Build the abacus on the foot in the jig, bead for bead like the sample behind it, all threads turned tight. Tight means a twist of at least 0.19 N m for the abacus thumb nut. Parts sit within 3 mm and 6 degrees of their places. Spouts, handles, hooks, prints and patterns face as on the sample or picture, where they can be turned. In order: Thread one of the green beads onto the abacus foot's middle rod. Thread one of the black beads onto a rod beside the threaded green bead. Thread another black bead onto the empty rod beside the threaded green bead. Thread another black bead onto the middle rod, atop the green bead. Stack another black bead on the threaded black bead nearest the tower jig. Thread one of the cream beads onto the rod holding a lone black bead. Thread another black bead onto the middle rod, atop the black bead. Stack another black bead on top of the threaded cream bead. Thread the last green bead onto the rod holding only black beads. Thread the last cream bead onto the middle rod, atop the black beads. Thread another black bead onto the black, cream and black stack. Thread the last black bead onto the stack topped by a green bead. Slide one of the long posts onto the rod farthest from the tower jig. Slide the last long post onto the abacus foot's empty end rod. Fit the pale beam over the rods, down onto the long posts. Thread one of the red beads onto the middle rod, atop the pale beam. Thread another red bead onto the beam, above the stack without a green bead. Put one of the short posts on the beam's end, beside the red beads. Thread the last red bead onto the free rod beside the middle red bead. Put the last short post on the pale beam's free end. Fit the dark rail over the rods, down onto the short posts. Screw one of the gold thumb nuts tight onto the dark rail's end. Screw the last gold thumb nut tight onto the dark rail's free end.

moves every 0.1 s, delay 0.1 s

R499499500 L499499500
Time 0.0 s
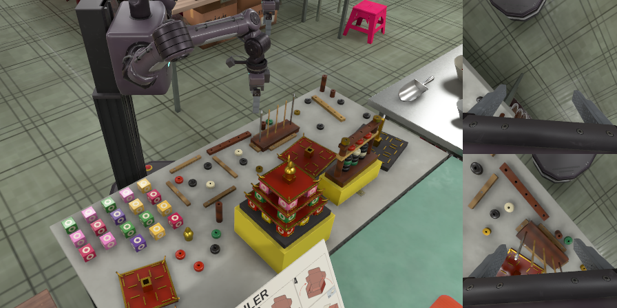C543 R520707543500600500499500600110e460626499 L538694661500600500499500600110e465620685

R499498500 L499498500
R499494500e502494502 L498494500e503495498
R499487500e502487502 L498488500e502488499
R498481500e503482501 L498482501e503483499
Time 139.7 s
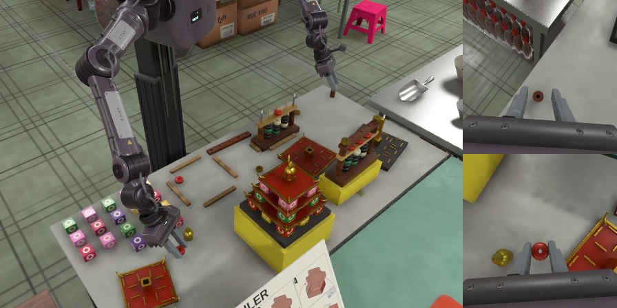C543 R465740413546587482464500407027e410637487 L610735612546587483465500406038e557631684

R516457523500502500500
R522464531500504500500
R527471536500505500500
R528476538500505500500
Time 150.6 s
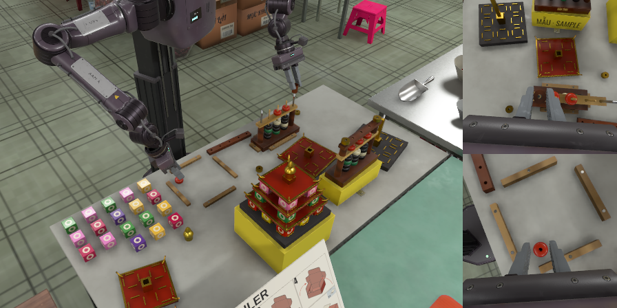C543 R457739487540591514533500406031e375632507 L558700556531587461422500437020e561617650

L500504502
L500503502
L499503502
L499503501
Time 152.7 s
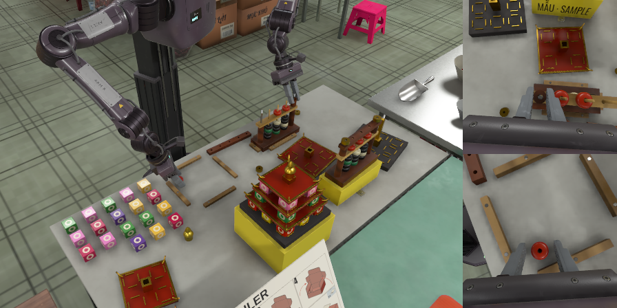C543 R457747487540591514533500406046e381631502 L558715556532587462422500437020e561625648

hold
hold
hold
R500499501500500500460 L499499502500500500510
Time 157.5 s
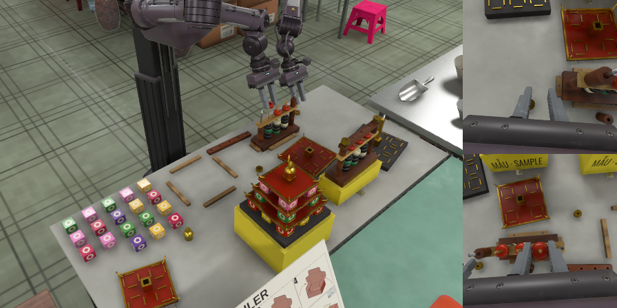C543 R534707537527591467423500437027e480607507 L567728573531587461422500437026e562630665

R499502500
R499506500
R499507500
R499506500
R499508500
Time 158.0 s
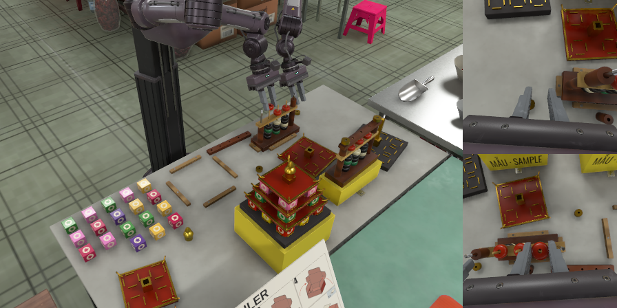C543 R534709537527591467423500437027e480609507 L567728573531587461422500437026e562630665

R499510501
R499514501
R499517500
R498515500
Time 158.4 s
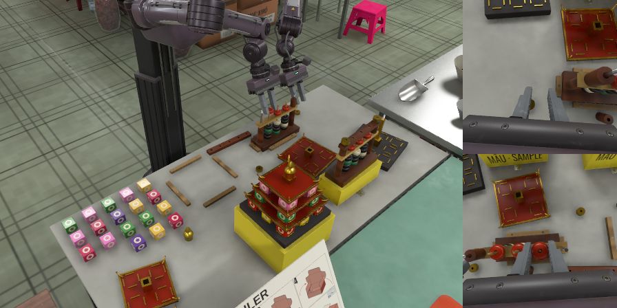C543 R534714537527591467423500437027e482612508 L567728573531587461422500437026e562630665

R498511500
R499506500
hold
hold
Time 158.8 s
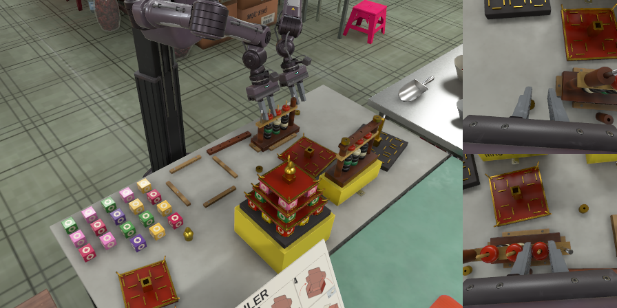C543 R534719537527591467423500437027e483615508 L567728573531587461422500437026e562630665

hold
R499499500500500500510
R499499500500500500504
hold
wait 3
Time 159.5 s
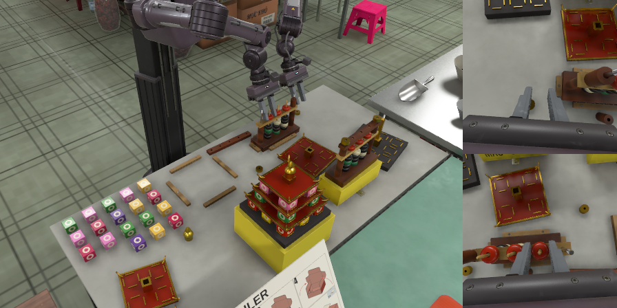C543 R534719537527591467423500437029e483615508 L567728573531587461422500437026e562630665

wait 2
R498488501 L498490502500500500512
R497475502 L496480503
R496463504501496501500e488477497 L488473506
R493457505502492502500e482468497 L479473506
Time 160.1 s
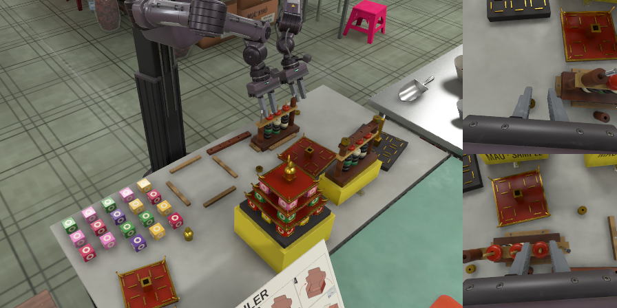C543 R534714537527591467423500437031e482612508 L567724574531587461422500437026e561629666

R489461502502488502500e474472490 L467482500
R485471497503484503500e467483482 L459493492e503497473
R479484489504483504500 L458507483e504504459
R475494484503483505500 L461516477e502512453
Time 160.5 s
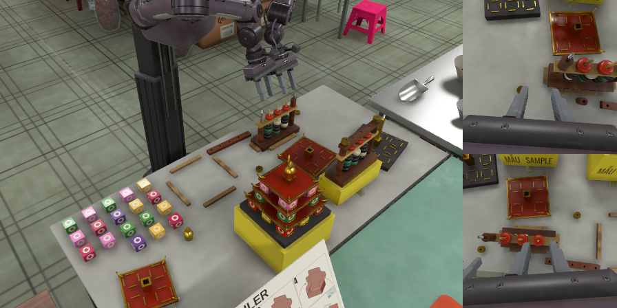C543 R530698539529592475435500424031e471600503 L554717574531587461422500437038e562625663

R473502483503483505500 L465524475e498518452
R473506485503483504500 L469527475
R473508486502483504500 L474526478
R473509486501482505500 L479523481
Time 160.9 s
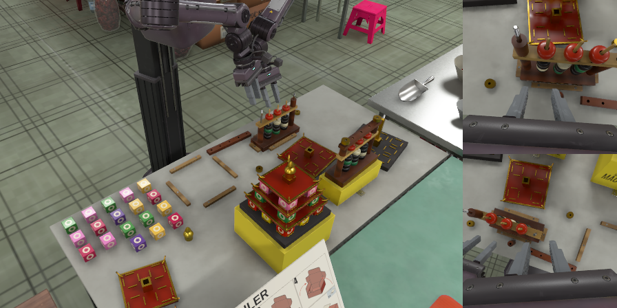C543 R520697532528595486454500411031e452602493 L540725565531587462422500437038e561632642

R474511486501482505500 L485518487
R475512486501483505500e468519490 L490512492
R475513487501483505500e469523491 L495505496
R475514488500483505500e473523493
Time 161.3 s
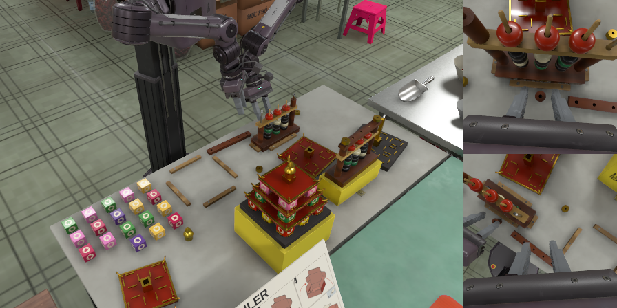C543 R508703524523597496482500402031e436609487 L531735557532587462422500437038e557639632

R475514488499482505500
R475514488499482506500 L500500502
R475515488499483506500e480516498 L500500502
R475515488499483505500
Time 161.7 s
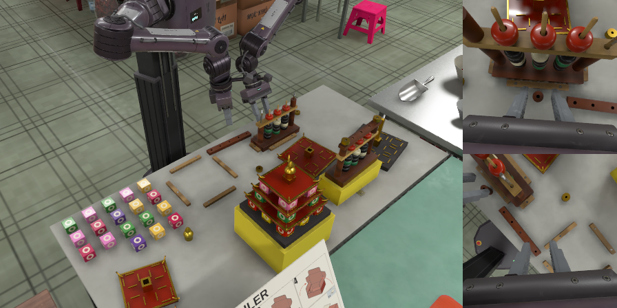C543 R497709519515599501509500400031e425617485 L531735556531587462422500437038e557640631

R475516488499483505500
R476517489498483505500
R476518491498483505500
R476518492498483505500
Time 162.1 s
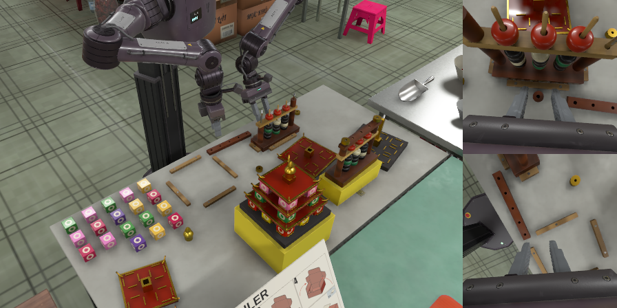C543 R486717513507600503534500406031e417623485 L531735556531587462422500437038e557640631

R475519491498484504500e489512502
R476520492498487503500e486513502
R480517494498492502500e487511502
R486513496499496501500
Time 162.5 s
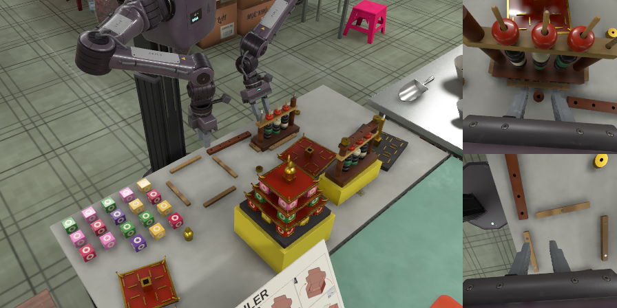C543 R475726509501600501555501417031e411628486 L531735556531587462422500437038e557640632

R492507499
hold
hold
hold
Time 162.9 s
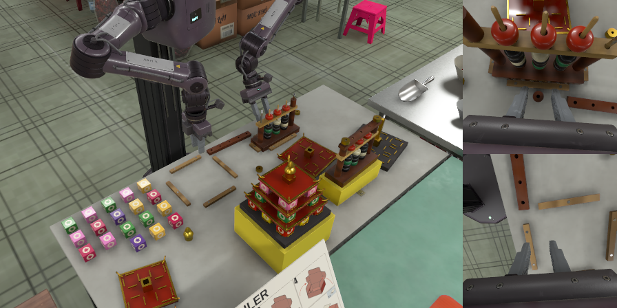C543 R471729507500600500558501419031e408629487 L531735556531587462422500437038e557640632

hold
hold
R500499502
L500499502
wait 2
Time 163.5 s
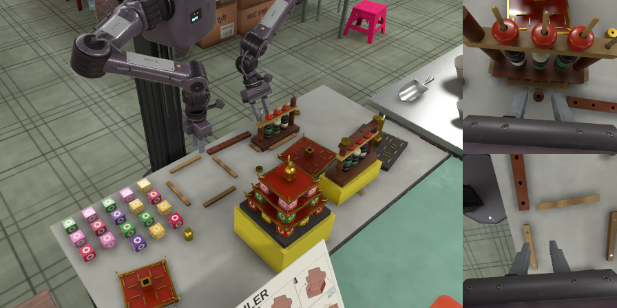C543 R472729508500600500558501419031e408629487 L531735556531587462422500437038e557640632

R500499501
hold
L500504501
L500513501
L500518502
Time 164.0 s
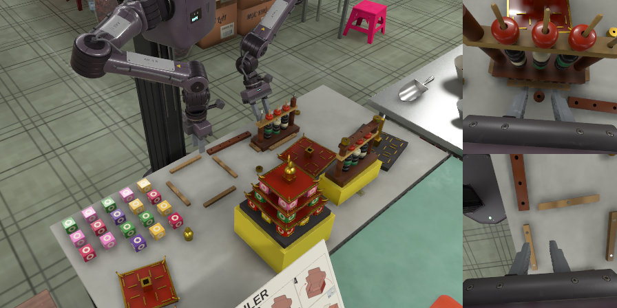C543 R472729508500600500558501419031e408629487 L531737556531587462422500437038e557640632

L499517502
L500512501
hold
hold
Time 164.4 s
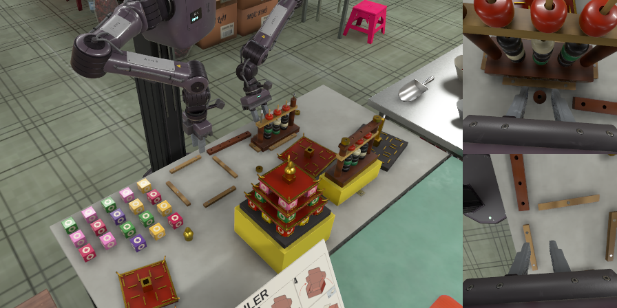C543 R472729508500600500558501419031e408629487 L531743556531587462422500437038e556644631

hold
L500500502499500500462
hold
L499499501
hold
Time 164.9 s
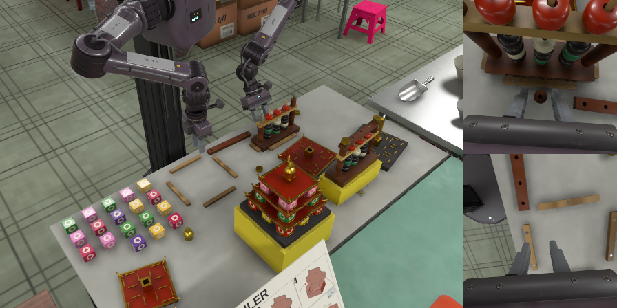C543 R472729508500600500558501419031e408629487 L532743557531587461422500437038e557644632

hold
hold
hold
hold
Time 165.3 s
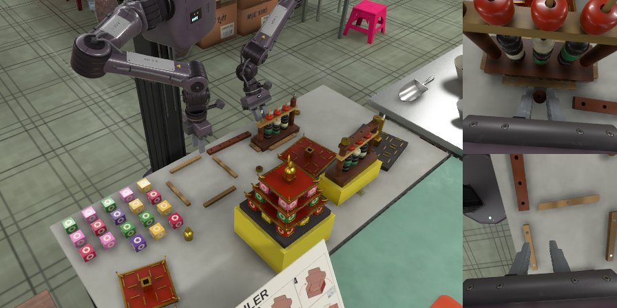C543 R472729507500600500558501419031e408629487 L531743556531587461422500437020e557644631

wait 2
L500489501
L500478501
L499466500e502483500
L499457498e502477498
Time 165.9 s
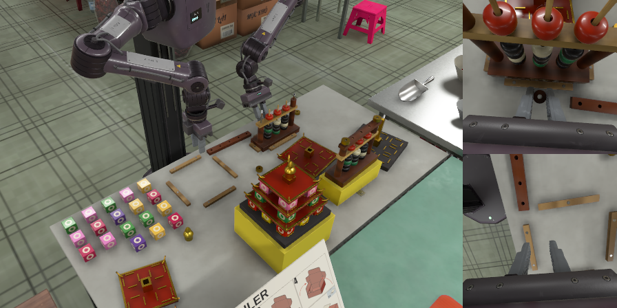C543 R472729507500600500558501419031e408629487 L531739556531587461422500437020e557642632

L498452494
L498452490
L497454486
L496455482e493470483
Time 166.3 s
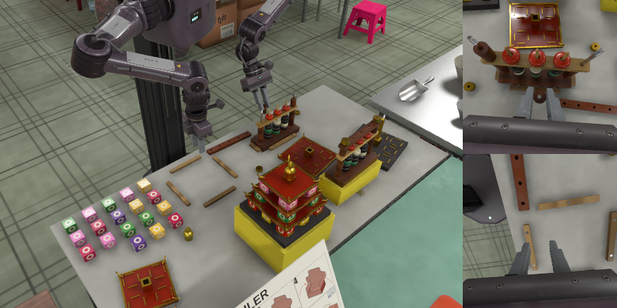C543 R472729508500600500558501419031e408629487 L531719553531586461422500437020e558632631

L496458478e488462478
L494462473e483459476
L494474469e482473475
L494487469500500500500e484490476
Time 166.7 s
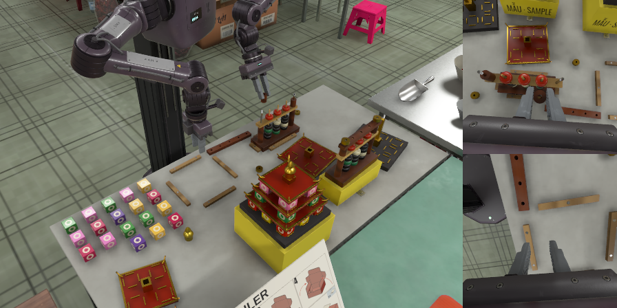C543 R472729508500600500558501419031e408629487 L529701543531587461422500437020e553616622

L495498475
L497504483
L499506493
L499505500
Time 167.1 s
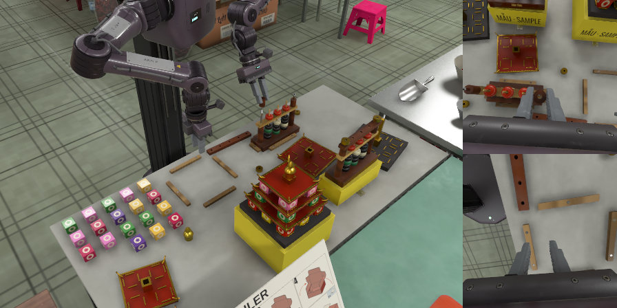C543 R472729507500600500558501418031e408629487 L527698532531587462422500437020e547614614

L500502502
hold
hold
hold
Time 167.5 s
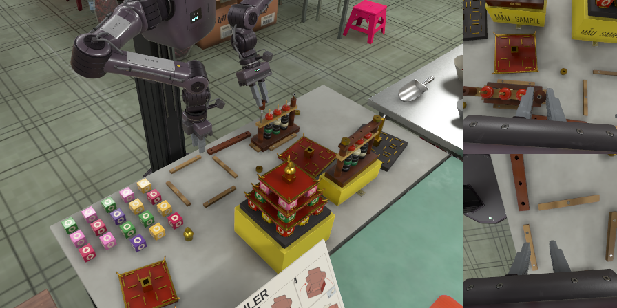C543 R472729508500600500558500419031e408629487 L527700531531587461422500437020e547615613

L499502501
L499504501
L500504502
L500503502
L499503502
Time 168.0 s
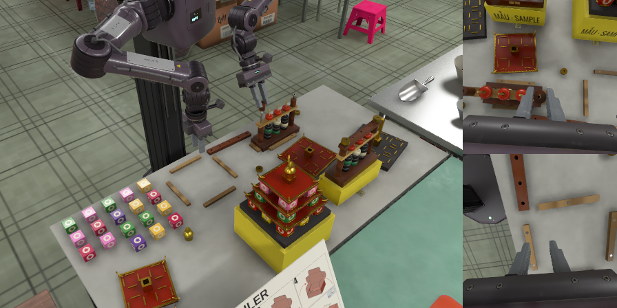C543 R472729507500600500558501419031e408629487 L527702531531587461422500437020e547616613

L499503502
hold
hold
hold
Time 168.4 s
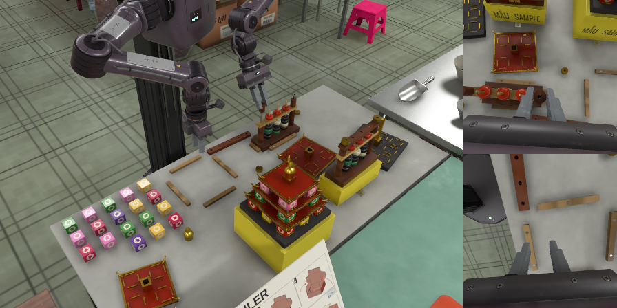C543 R472729508500600500558501419031e408629487 L527703531531587461422500437020e547617613

L499501501500499497500
L498503501500498495500
L497504501500498496500
L499505502
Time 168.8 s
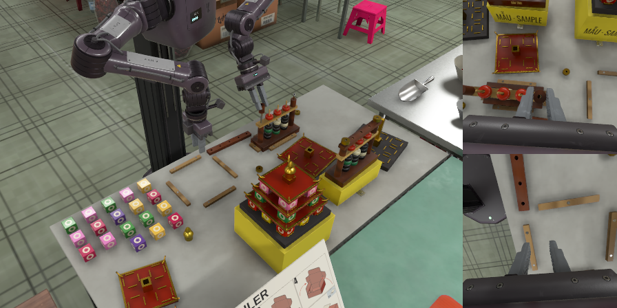C543 R472729508500600500558501419031e408629487 L527704531536585462424504436020e545617611

L499506502
R500499502 L500508502
L501514501500501503500
L501519501500502505500
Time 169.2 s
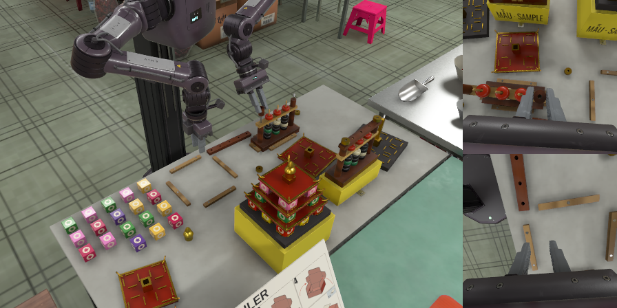C543 R472729508500600500558501419031e408629487 L526708531536585462424504435020e545619609

L501519501499502504500
L500515502
L500508502
hold
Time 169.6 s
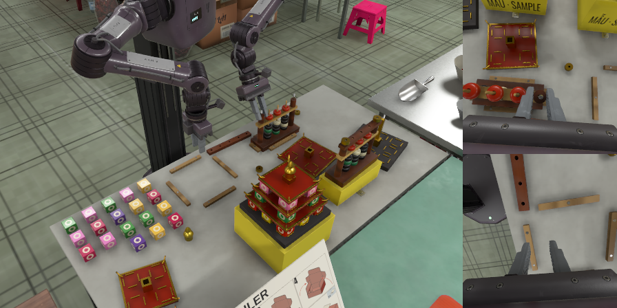C543 R472729508500600500558501419031e408629487 L527715531531587461422500437020e547623611

hold
hold
L500499501500500500510
L500499501500500500506
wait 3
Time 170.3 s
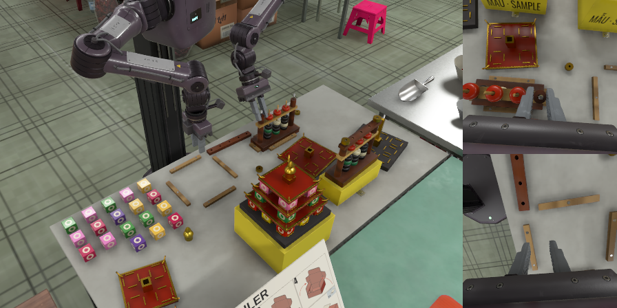C543 R472729508500600500558501419031e408629487 L527716531531587461422500437020e547624611

hold
hold
L499499502
hold
hold
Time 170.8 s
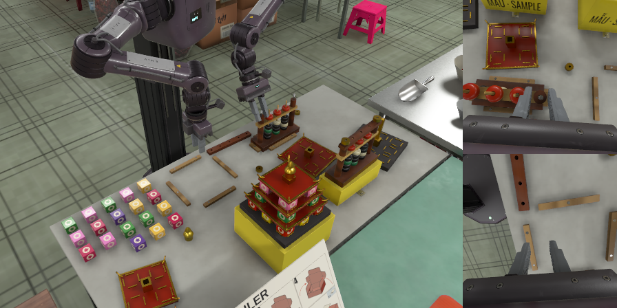C543 R472729508500600500558501419031e408629487 L527716531531587461422500437026e547624611

hold
R502490503499500500508 L499487502
R506481507 L498473504
R517481518 L496460511501498500500
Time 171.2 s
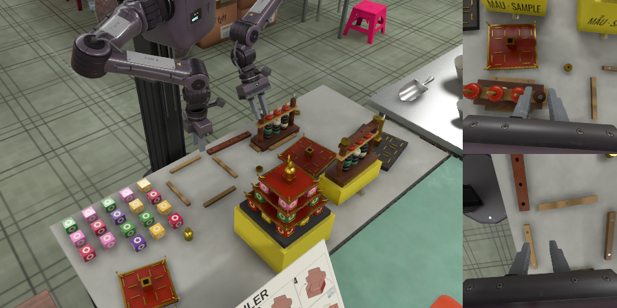C543 R473727508500600500558500418031e408629487 L527712531532587461422500437026e547623611

R526487527500500500500 L497454518502496502500e499466509
R530499532 L506460529504491504500e498456515
R530512534 L516471539506486506500e499459521
R528522533 L525488543507484507500e503470526
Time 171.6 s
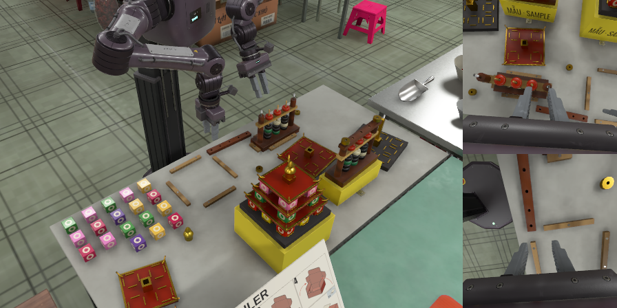C543 R482723517500600500558500419039e424626484 L527696538532589466427500432026e547609616

R525527530 L531503543507484508500e509487528
R521527526 L534515540506483508500
R518525522 L535521536505483508500
R513519516 L535526533505484509500
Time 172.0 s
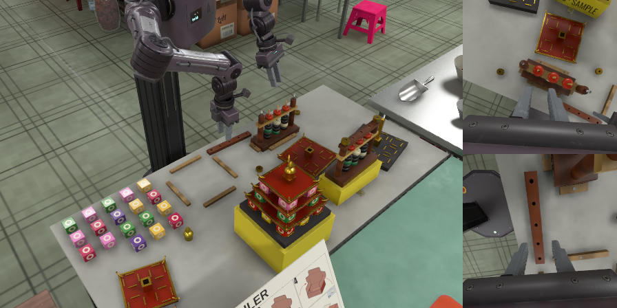C543 R493734530499600500558500419039e447630486 L540696556528594482446500416026e551602629

R509512510 L536528530505484509500
R504506506 L536530527504484509500
L535531525503484509500
L536532525502483509500
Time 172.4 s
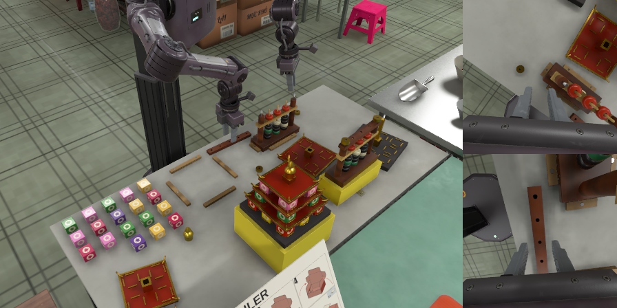C543 R498740535500600500558500418039e455634488 L556708569517598494468500405026e558611639

L535532524501484509500
L533530522501486508500
L530527521501489506500
L522519517500493503500
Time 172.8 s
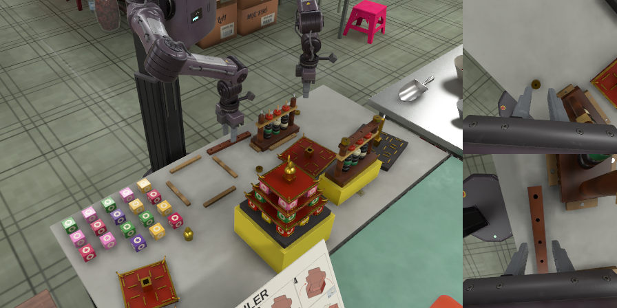C543 R498741535500600500558500419039e455634488 L573724580502600500494500400026e561621645

L514512513500497501500
L506505507
L501500502
hold
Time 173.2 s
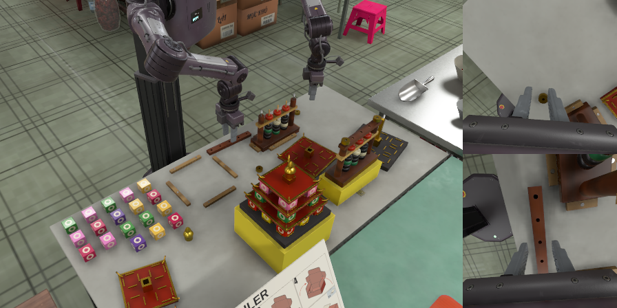C543 R498740535500600500558500419039e455634488 L579729584500600500498500400026e561625648

hold
hold
hold
R499507501
R499514501
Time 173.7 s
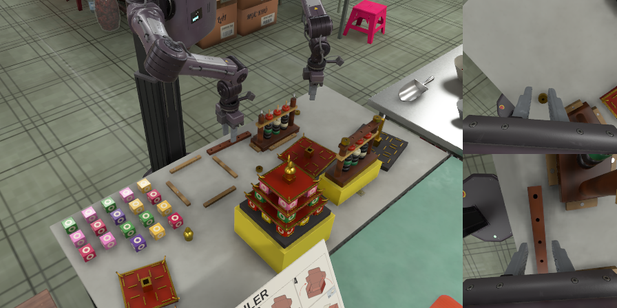C543 R498741535500600500558500419039e455634488 L579729584500600500498500400026e561625648

R499516500
R499514500
R499508501
hold
